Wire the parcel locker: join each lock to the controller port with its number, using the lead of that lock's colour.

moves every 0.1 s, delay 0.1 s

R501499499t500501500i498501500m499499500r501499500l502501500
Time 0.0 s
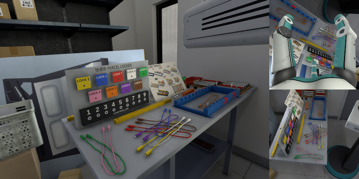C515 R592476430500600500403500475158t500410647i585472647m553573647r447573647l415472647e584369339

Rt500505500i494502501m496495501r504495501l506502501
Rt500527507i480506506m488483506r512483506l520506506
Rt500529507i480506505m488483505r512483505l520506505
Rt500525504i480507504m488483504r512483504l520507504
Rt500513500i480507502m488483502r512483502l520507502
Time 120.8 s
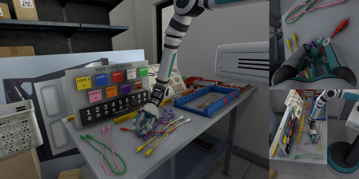C515 R496594391449565444544576549024t500516623i516495647m486480577r512485599l485495647e553459395

Rt500512482
hold
Rl502501500
Rt500512481i486505493l514505493
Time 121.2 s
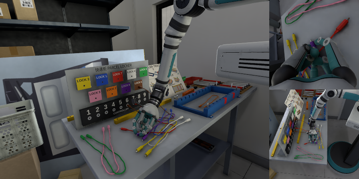C515 R496594391450566444544575549024t500516623i516495647m486480577r512485599l484495647e553459394

hold
Rt500512479i486505493l515505491
Ri485504491l517505489
Rt500512482
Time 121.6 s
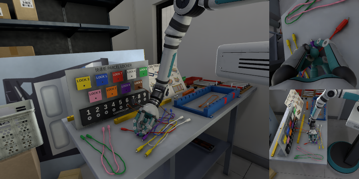C515 R496594391450566444544575549024t500516622i512497646m486480577r512485599l488497646e553459394

hold
Rm502503516
Rt500512481
Rl516504490
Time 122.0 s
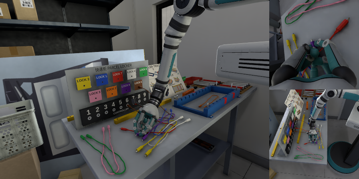C515 R496594391450566444544575549024t500516622i512498646m486480577r512485599l488497646e553460394

hold
hold
hold
R502499500
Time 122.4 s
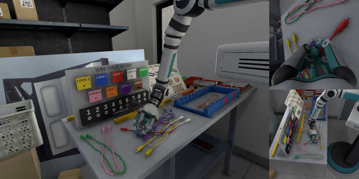C515 R496595391450566444544575549024t500516622i512498646m486480577r512485599l488497646e553460394

R501488499
R500475500499501500500
R503464506499507499500
R509461515499513498500
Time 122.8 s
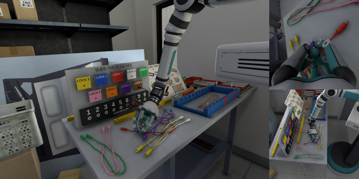C515 R496589391449566444545575548024t500516623i512499646m486480577r512485599l489499645e553455394

R516466526498519497500
R520474534497524496500
R522479538496527496500
R522482539496529496500
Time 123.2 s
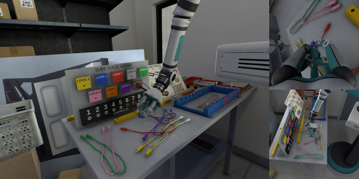C515 R501575403439567458560574531024t500516622i512500646m486480577r512485599l489499645e562440394

R522483538495530496500
R522482538495530496500
R521482539495530496500
R521482538494530497500
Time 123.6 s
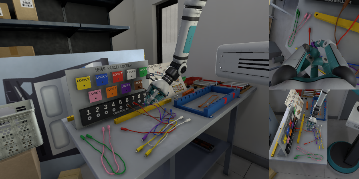C515 R511567424430570487571570491024t500516622i512500646m486480577r512485599l489499645e574429394

R521482538494530498500
R521484539495530499500
R520495539495528500500
R519508539494526500500
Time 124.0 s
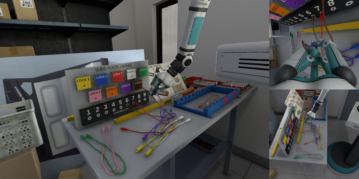C515 R518560440431572510562566458024t500516623i512500646m486480577r512485599l489499645e578424393

R514523534493523500500
R507533529493520500500
R499536528495517500500
R491532527497513501500
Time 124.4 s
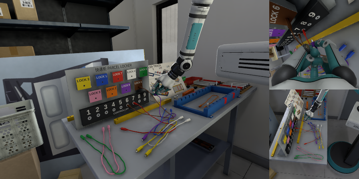C515 R523572458438574527540559430024t500516622i512500646m486480577r512485599l489499645e577436400

R488525523499508501500
R489517518
R493508510
hold
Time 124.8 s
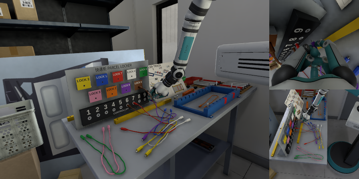C515 R518581467441574531532558425024t500516623i512500646m486480577r512485599l489499645e574445403

hold
hold
R500499500
R497500504
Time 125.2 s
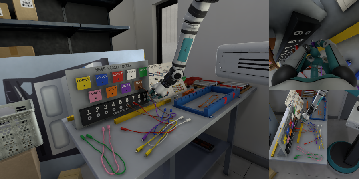C515 R518582468441574532533558425024t500516622i512500646m486480577r512485599l489499645e574446403

R494500507
R493500509
R493500508
R495499506
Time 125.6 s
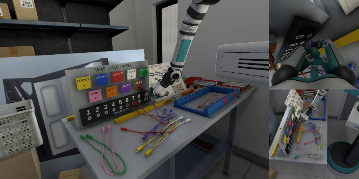C515 R515583471441574532533558425024t500516623i512500646m486480577r512485599l489499645e573448403

R497499504
R498499503
R498498503
hold
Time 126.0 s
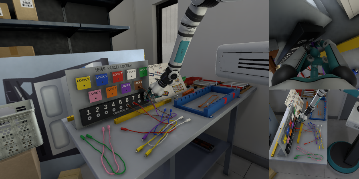C515 R513583473441574531533558425024t500516622i512500646m486480577r512485599l489499645e572450403

hold
hold
R499499501
R498499501
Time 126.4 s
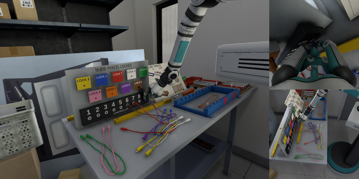C515 R513583474441574531533558425024t500516622i512501645m486480577r512485599l489500645e572450403

R499498501
R500497501
R502497502
R503498503
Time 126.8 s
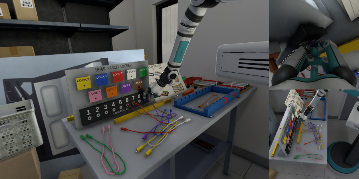C515 R512582474441574531533558425024t500516622i513502645m486480577r512485599l489501644e572450403

R503499504
R502499503
R500497502
R499496502
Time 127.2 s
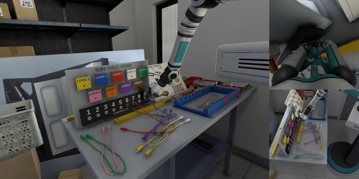C515 R513583475441574531533558425024t500516622i512502645m486480577r512485599l489503644e572451404

R499498502
R499500502
R499500501501501501500
R500499501
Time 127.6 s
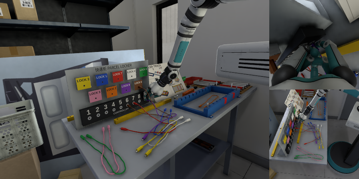C515 R512583475441574531533558425024t500516623i512502645m486480577r512485599l489503644e572451404

R500498501
R500497501
hold
R500497501
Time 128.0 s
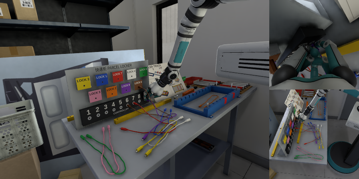C515 R512583475441574532532558425024t500516622i512502645m486480577r512485599l489503644e572451404

hold
hold
Ri503498499l497498499
Rt500512479i508497500l492497500
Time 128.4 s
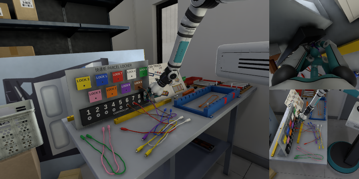C515 R512582475441574532532558425024t500516623i512502645m486480577r512485599l489503644e572451404

Ri508497500l492497500
Rt500511482i509497500l492497500
Ri501497501l497496502
Ri497497502l501496503
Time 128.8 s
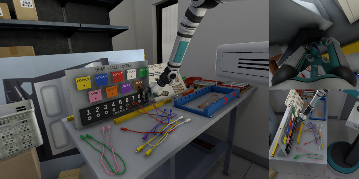C515 R512582476441574532532558425024t500516622i521499644m486480577r512485599l481500643e572451404

Ri495497501l504497502
Rt500512480i496498501l504498501
Rt500512479
Ri498499501l501499501
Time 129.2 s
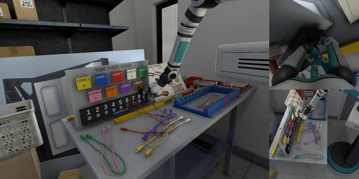C515 R512582476441574532532558425024t500516623i517496646m486480577r512485599l484496646e572451404

Rt500512483i497498501
hold
R501499499i497497500l500499500
R504500495i499496499
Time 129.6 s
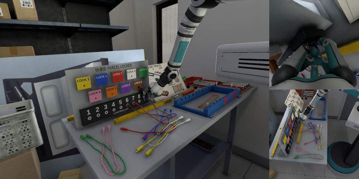C515 R512582475441574532532558425024t500516623i514496647m486480577r512485599l484496647e572451404

R507502491t500512480i500496499
R509503489i502499499
R507502490i502502500
Rt500511483
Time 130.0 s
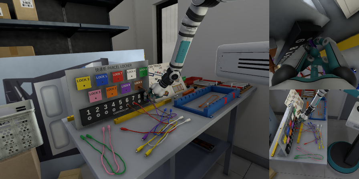C515 R515583472441574532532558425024t500516622i514493646m486480577r512485599l485495646e573450403

Ri501502501
hold
R502499498t500511482
R503500497t500512480
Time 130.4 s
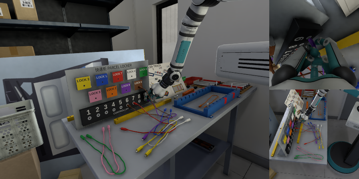C515 R515583471441574532532558425024t500516623i516495647m486480577r512485599l485495646e573449403

R505501495t500512479
R507502491499500500500
R506501492t500511483
hold
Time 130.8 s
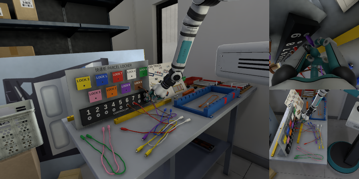C515 R517584469441574532532558425024t500516622i515495647m486480577r512485599l485495646e573449404

hold
Rt500512481i496501500l504501500
Ri492503499l508503499
Rt500512479i491503498l508503499
Rt500512480l507502499
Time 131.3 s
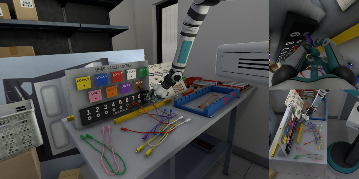C515 R517585469441574532532558425024t500516623i513496647m486480577r512485599l487496647e574449404

Rt500511483i495501499l506502499
Ri493502497l509502497
Ri490502495l511503495
Rt500511481i487503493l513503492
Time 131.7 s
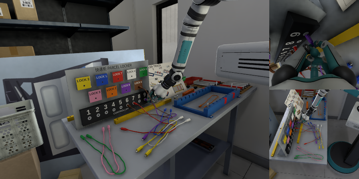C515 R517585469441574532532558425024t500516623i509498647m486480577r512485599l492498647e574449404

Ri484503491l513502492
Rt500512479i482502489l512501492
Ri482501489l512499493
hold
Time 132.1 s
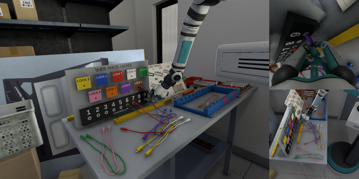C515 R517585469441574532532558425024t500516622i508498647m486480577r512485599l492498647e574449404

hold
R500497501
R498495503
R497494505
R496493507
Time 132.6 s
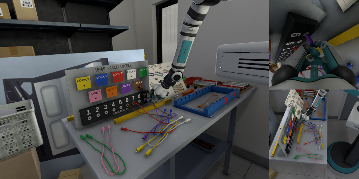C515 R517584469441574531532557425024t500516623i508500646m486480577r512485599l491500647e573448403

R495493508501500500500
R494494509t500512483i497494499l506495498
R494496510i497490499l509491497
R494495510i496487498l511489495
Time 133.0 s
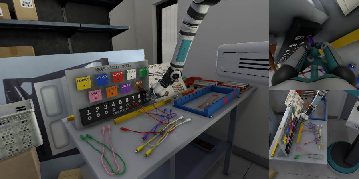C515 R516583471441574531532557425024t500516622i507503645m486480577r512485599l491503646e573448403

R495495510i494488497l512490494
R494493512t500512480i492489497l513490493
Ri490489498l514491493
hold
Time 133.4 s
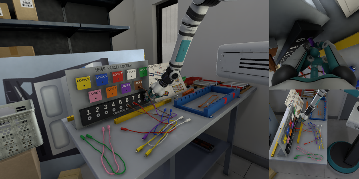C515 R515582472441575531533557425024t500516623i509503644m486480577r512485599l491504645e573449403

hold
R494494511
R493494512
R496495506
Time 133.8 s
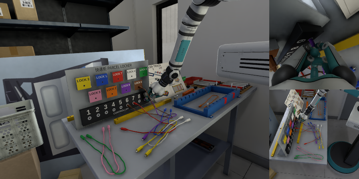C515 R514582473442575531533557424024t500516623i508506644m486480577r512485599l491507644e573449403

R500497500i496487501l505488502
R502499497t500512479i496487501l507488501
R503500495i494488500l509489500
R504502494t500511483i492488498l511489498
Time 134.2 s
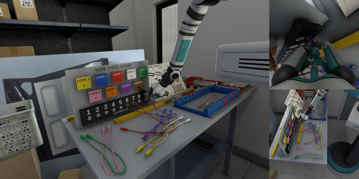C515 R515583471441575531532557425024t500516622i509499647m486480577r512485599l491501647e573449403

R505503494i489490496l513490495
R504502496i486495493l514492493
hold
hold
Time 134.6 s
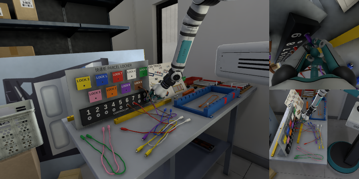C515 R517584469441574532532558425024t500516623i509489648m486480577r512485599l491491649e573448403

hold
Ri512511501l488509501
Rl487511501
Ri513511500l487511500
Ri507501499l491501500
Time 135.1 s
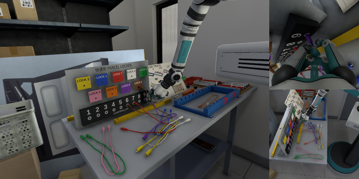C515 R517584469441574532532558425024t500516623i517499649m486480577r512485599l482499650e573448403

Rt500511482i498497498l501495498
Rt500512481i496495499l506494498
Rt500512479i496496499
Rt500512478i497498499
